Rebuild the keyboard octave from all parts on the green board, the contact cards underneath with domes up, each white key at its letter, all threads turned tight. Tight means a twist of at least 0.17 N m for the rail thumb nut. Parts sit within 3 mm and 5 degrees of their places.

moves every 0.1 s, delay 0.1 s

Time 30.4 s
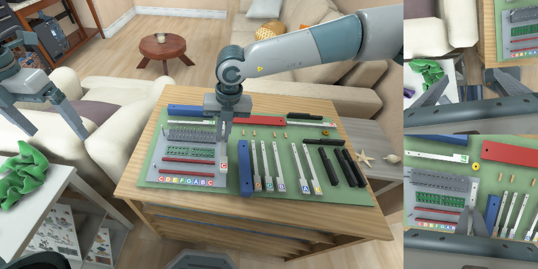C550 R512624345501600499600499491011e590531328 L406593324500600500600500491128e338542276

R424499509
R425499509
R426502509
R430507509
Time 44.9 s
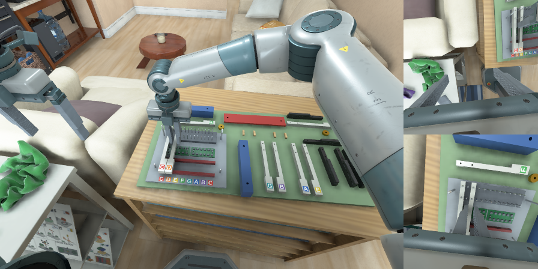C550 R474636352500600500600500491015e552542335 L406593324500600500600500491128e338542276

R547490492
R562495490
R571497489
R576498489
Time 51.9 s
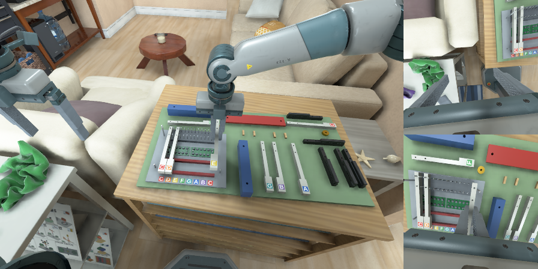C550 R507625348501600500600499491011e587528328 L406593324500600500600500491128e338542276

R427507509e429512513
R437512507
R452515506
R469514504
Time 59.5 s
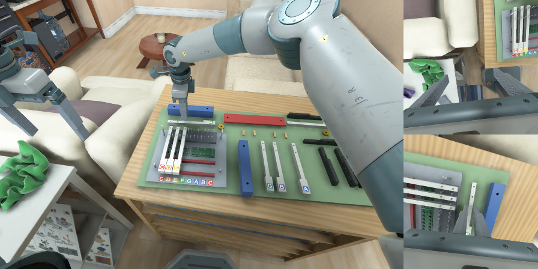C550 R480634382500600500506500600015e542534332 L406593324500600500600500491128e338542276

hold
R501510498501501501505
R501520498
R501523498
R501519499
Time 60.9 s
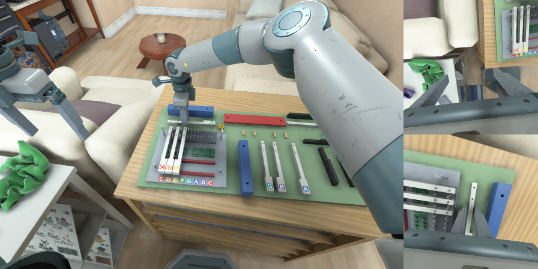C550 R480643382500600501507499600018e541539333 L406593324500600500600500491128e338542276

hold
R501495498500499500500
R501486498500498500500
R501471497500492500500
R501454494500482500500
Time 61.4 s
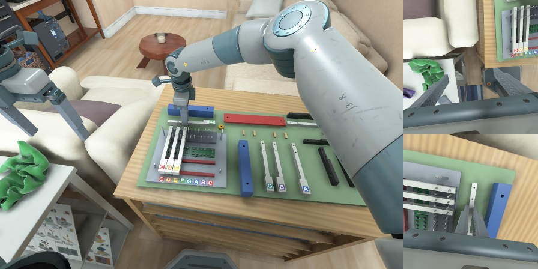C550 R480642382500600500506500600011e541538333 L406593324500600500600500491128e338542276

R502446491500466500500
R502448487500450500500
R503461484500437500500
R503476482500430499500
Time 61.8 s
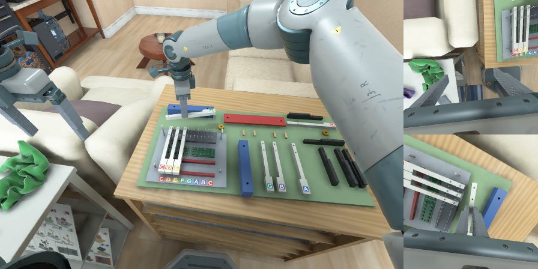C550 R480628380500600501478499598011e545530332 L406593324500600500600500491128e338542276

R503488482500426499500
R502495482500425499500
R502498482500424500500
R502498481500424500500
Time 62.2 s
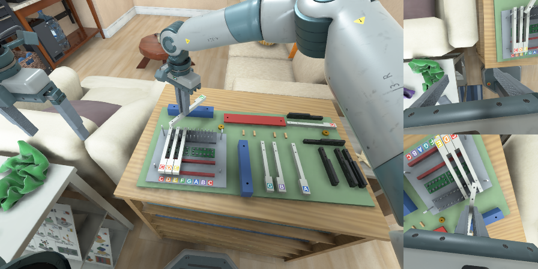C550 R481622375500600501418500557011e550528332 L406593324500600500600500491128e338542276

R503499481500423500500e512507502
R503499481500423500500e510507502
R503499481500423500500e511508502
R503499482500424500500
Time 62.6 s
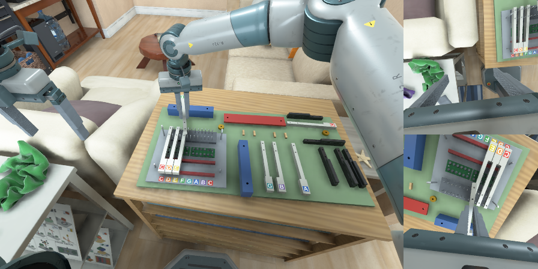C550 R481622370500600501402500480011e555530333 L406593324500600500600500491128e338542276

R502499481499424500500
R503499482500424500500
R502499482500423500500
R503499482500423500500
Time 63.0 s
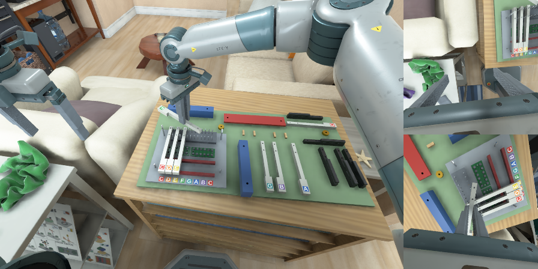C550 R482622364500600500446500416011e559533333 L406593324500600500600500491128e338542276

R502499482500423500500
R503499481500423499500e506508501
R503500481500423499500e504507501
R502500481500423500500e504507501
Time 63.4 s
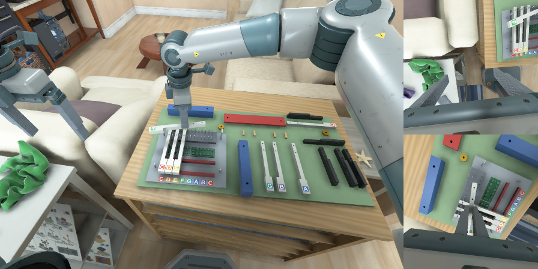C550 R482622359500600500524500403011e562536334 L406593324500600500600500491128e338542276

R502505482500426500500e505509501
R502513483500429500500
R502520486500440500500
R502521488500453500500
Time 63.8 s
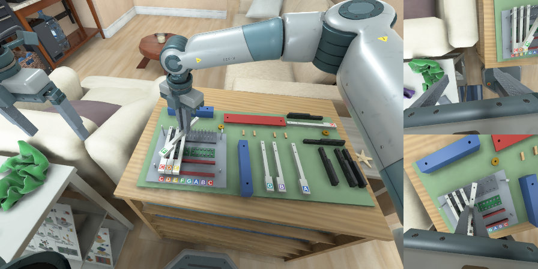C550 R483623354500600501586500449011e564538334 L406593324500600500600500491128e338542276

R502517492500469500500
R501511495
hold
hold
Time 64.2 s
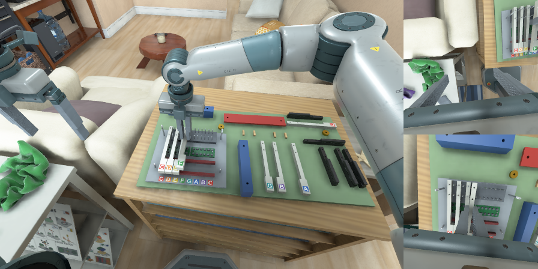C550 R483629351500600500599500488011e564543335 L406592324500600500600500491128e338542276

R501500499
R501500499
hold
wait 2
R501499499500498500500
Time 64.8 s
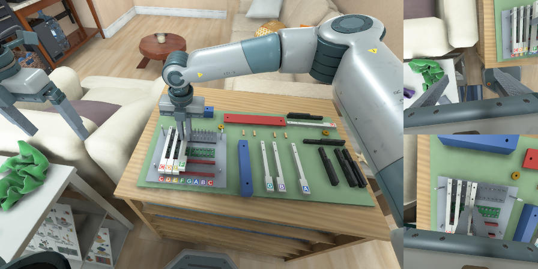C550 R483630351500600500599500490011e564543335 L406592324500600500600500491128e338542276

R502500499500497500500
R502503500
R501505500
R501508499
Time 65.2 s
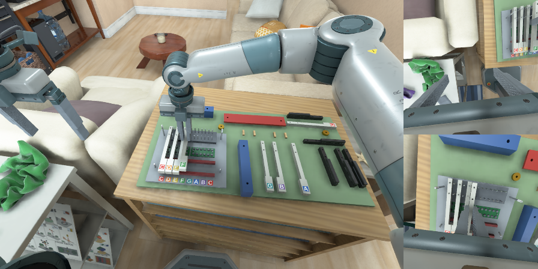C550 R483631351500600500600500492011e564543335 L406592324500600500600500491128e338542276

R500509499
R500511499500501500500
R500512499
R501509499
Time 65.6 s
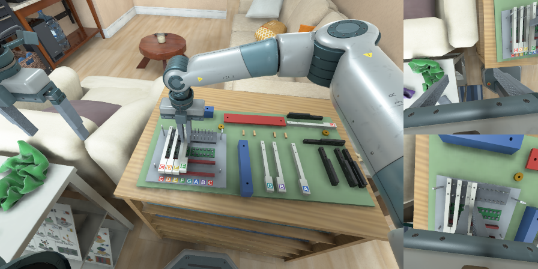C550 R483634351500600500600500492011e564545335 L406592324500600500600500491128e338542276

hold
hold
R501500499
hold
hold
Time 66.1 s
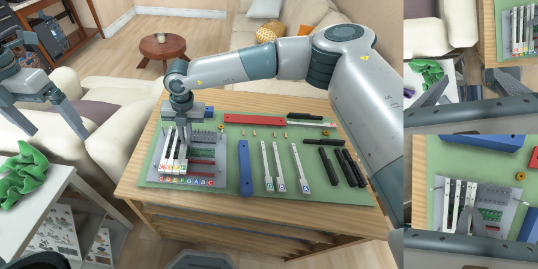C550 R483636351500600500600500492011e564547335 L406592324500600500600500491128e338542276

R501499499500501500510
R501499499500501500504
hold
hold
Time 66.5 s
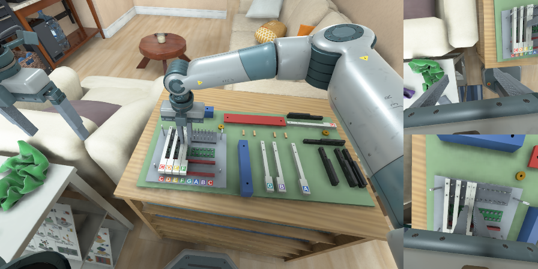C550 R483636351500600500600500491015e564547335 L406592324500600500600500491128e338542276

R501496499
R502490498
R507487497
R517488496
R531491494
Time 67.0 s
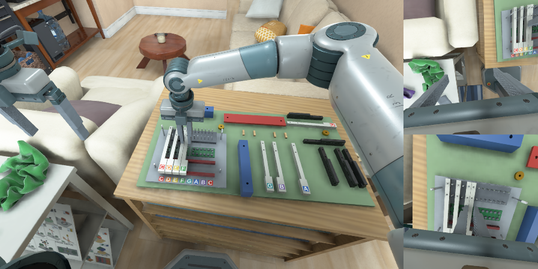C550 R483634351500600500600500491015e564546335 L406593324500600500600500491128e338542276

R546495492
R558497489
R567499487e561494487
R571499486e565493483
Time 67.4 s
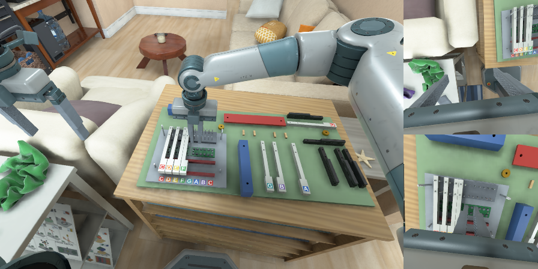C550 R495632349500600500600500491015e576544333 L406593324500600500600500491128e338542276

R573499486
R572499486
R573500486
R573500486
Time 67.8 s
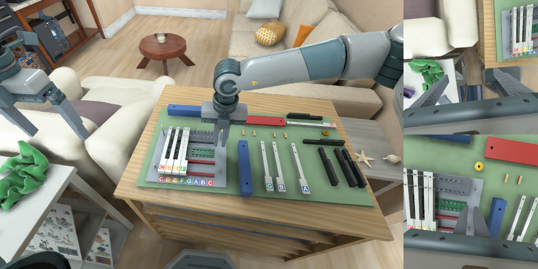C550 R516633346500600501600500491015e596542328 L406593324500600500600500491128e338542276

R573499486e563499465
R571499486e558497463
R566500486
R557503488
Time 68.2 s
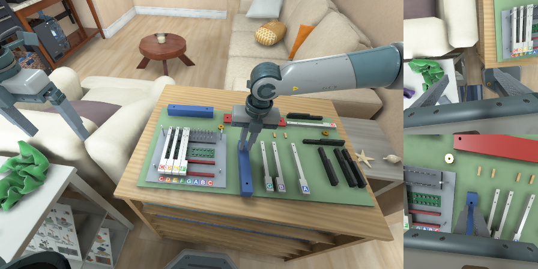C550 R538633342500600500600500491015e616542317 L406593324500600500600500491128e338542276

R543506491
R529507494
hold
R507503498
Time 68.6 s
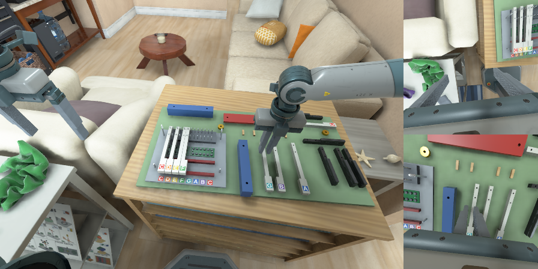C550 R552634339500600500600500491015e628542308 L405592324500600500600500491128e337542276

hold
hold
hold
R500510498501500500505
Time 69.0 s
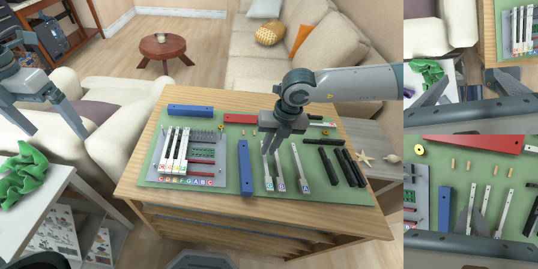C550 R554635339500600500600500491015e629543307 L405592324500600500600500491128e338542276

R500520498
R500526498
R500525499
R500519499
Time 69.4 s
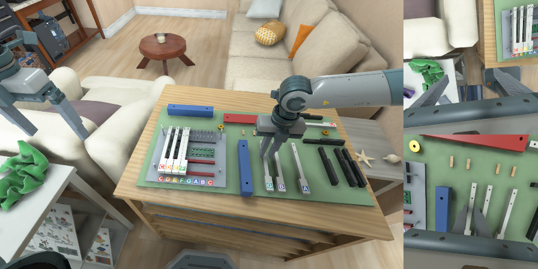C550 R554640339500600500600500491020e629546308 L405592324500600500600500491128e337542276

R501513499
hold
R501503499
hold
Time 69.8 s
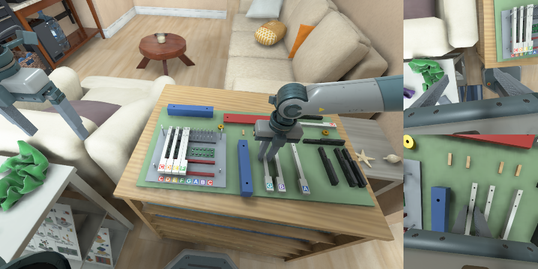C550 R554644338500600501600500491020e628549308 L405592324500600500600500491128e337542276

hold
hold
R501499499500500500489
hold
hold
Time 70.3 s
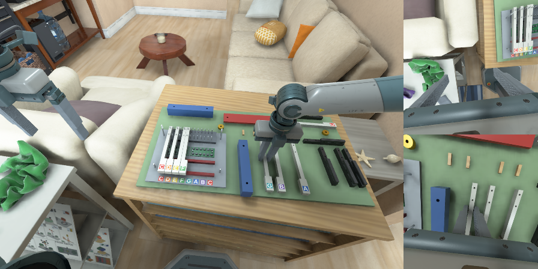C550 R554645339500600501600500491011e628549308 L405592324500600500600500491128e337542276

hold
R500495499
R500486499e499489500
R495472500
R486455501
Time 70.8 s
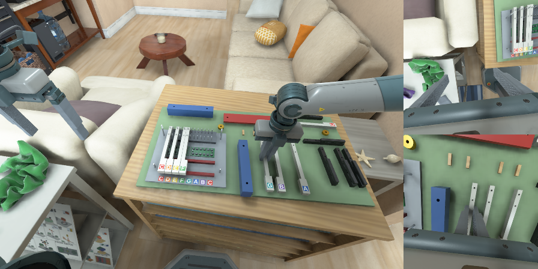C550 R554643338500600501600500491011e628549308 L405592324500600500600500491128e337542276

R471448504
R454449507
R439460510e449475534
R430475512e437482539
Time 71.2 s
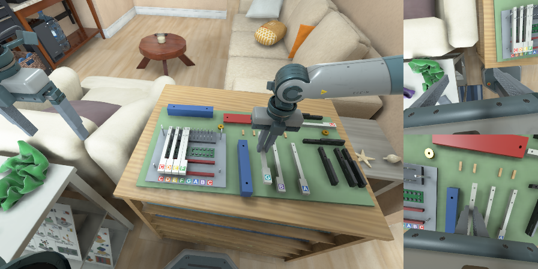C550 R547630340500600501600500491011e624540311 L405592324500600500600500491128e337542276

R425487513
R423495513
R423499512
R423501512
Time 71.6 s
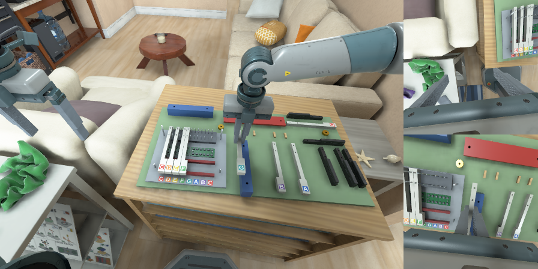C550 R526624344501600500600499491011e605536323 L406593324500600500600500491128e338542276

R424506512e428508525
R427514512
R438519510
R452521508
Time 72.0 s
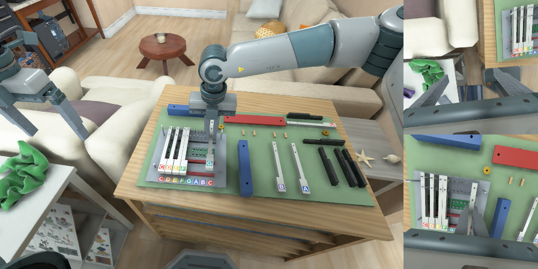C550 R503626348501600500600499491011e583538331 L406593324500600500600500491128e338542276

R470517505
R484511502
R494506500
hold
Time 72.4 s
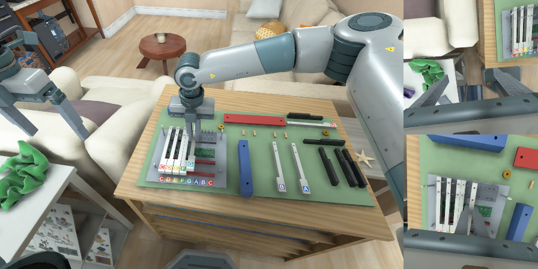C550 R490631350501600500600499491011e571542334 L406593324500600500600500491128e338542276

hold
hold
hold
R501500500501499500500
R502501500500498501500
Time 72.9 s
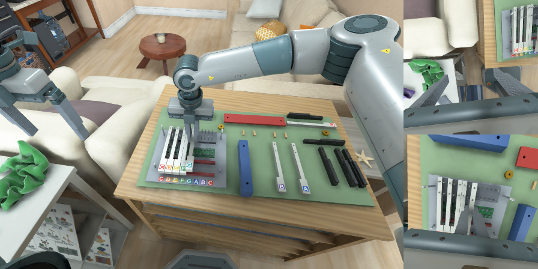C550 R490632350500600501600500491011e570543334 L406593324500600500600500491128e338542276

R502502500
R502502500
R501503500500499500500
R501505499
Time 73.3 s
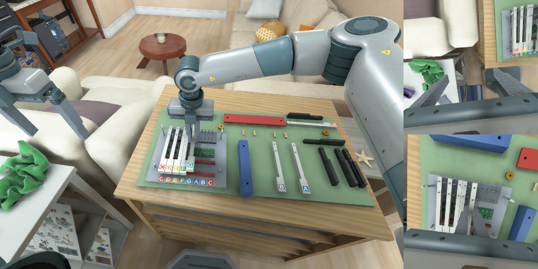C550 R490633351500600501600500493011e571544334 L406593324500600500600500491128e338542276

R500507499
R500509499
R500510499
R500511499500501500500
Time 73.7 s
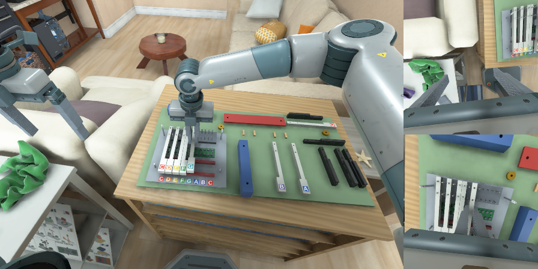C550 R490635351500600501600500493011e570545334 L406593324500600500600500491128e338542276

R500512499
R500511499500502500500
R500508499
hold
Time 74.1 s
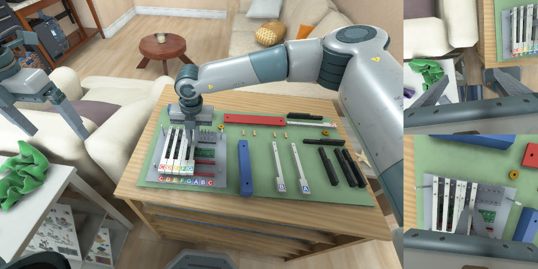C550 R490639351500600501600500492011e570547335 L406593324500600500600500491128e338542276

hold
hold
R501501499500500500504
hold
R501499499
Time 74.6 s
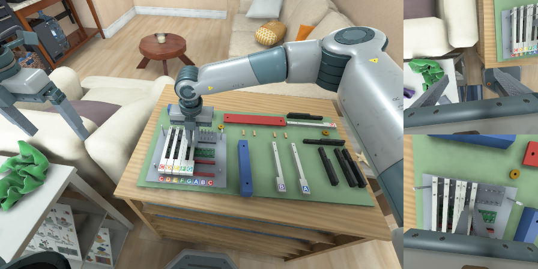C550 R489640351500600501600500491015e569548335 L406593324500600500600500491128e338542276

R501491499
R502483499
R507478498
R514477497
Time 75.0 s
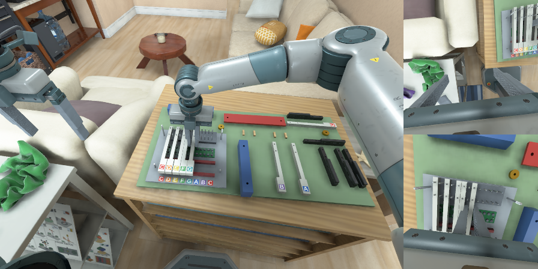C550 R490638351500600501600500491015e570547334 L406593324500600500600500491128e338542276

R529483495
R544489492e541490492
R559495490e556491487
R568498489e563493483
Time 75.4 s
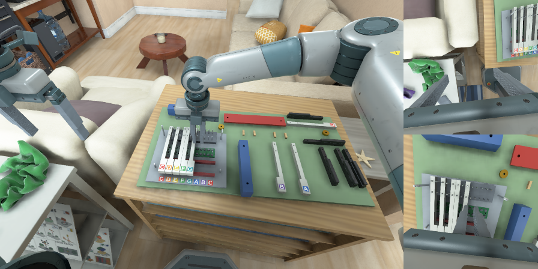C550 R496633350500600501600500491015e577543333 L406593324500600500600500491128e338542276

R573499488e566495479
R575500487e567497475
R576500486e567498471
R576499486e566499467
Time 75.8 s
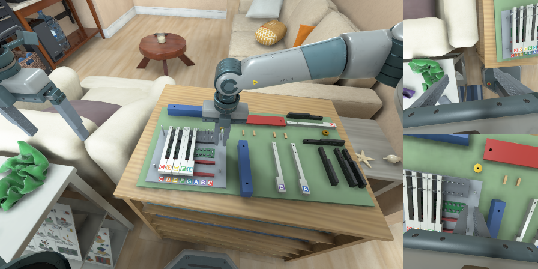C550 R517633347500600501600500491015e596541327 L406593324500600500600500491128e338542276

R576499487e566500463
R576499487e564499459
R576500487e561500456
R576500487
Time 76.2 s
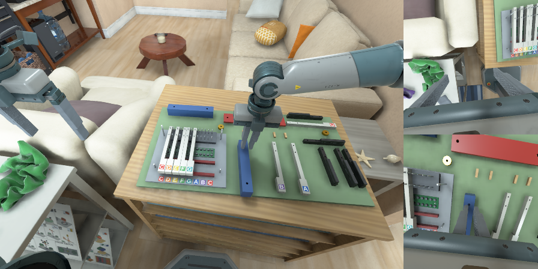C550 R539633343500600501600500491015e617541316 L406593324500600500600500491128e338542276

R576500487
R575501487
R573507487
R567513488e540510453
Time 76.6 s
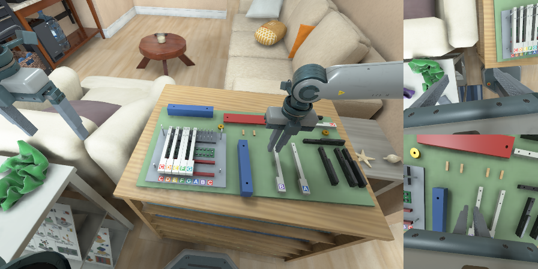C550 R562633340500600501600501491015e635541301 L405592324500600500600500491128e337542276

R553517490e530509463
R538516493
R523511496
R511506497
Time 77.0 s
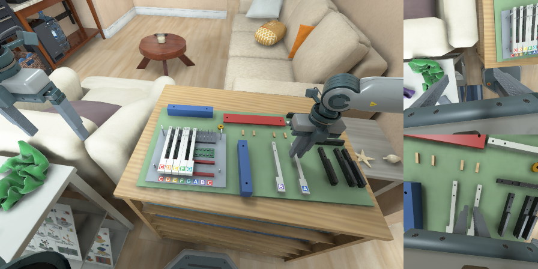C550 R580637337500600501600500491015e645545288 L405593324500600500600500491128e337542276

hold
hold
hold
R500502499500500500505
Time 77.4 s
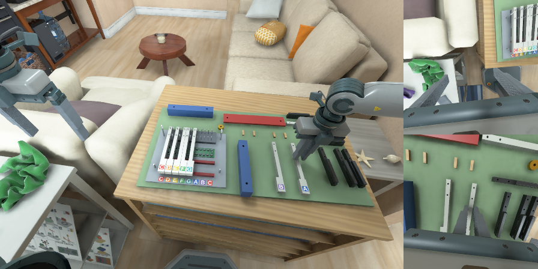C550 R583639336500600500600500491015e647546286 L405593324500600500600500491128e337542276

R500505498
R500511498
R500516498
R500515499
